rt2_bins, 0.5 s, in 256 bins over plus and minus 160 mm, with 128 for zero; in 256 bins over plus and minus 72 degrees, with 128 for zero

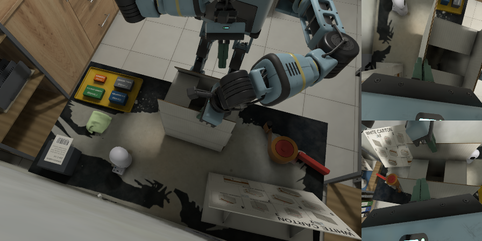R 443 113 1128, 64 29 -71, 42 -91 1, 0. L 606 116 1068, 4 -36 -93, -99 -12 0, 3. Base. Camera 901 200 1727, -35 -19 -92, -43 90 -2

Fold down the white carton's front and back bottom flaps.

0 128 128 128 128 128 128 243 142 134 124 128 128 130 254 128 128 128
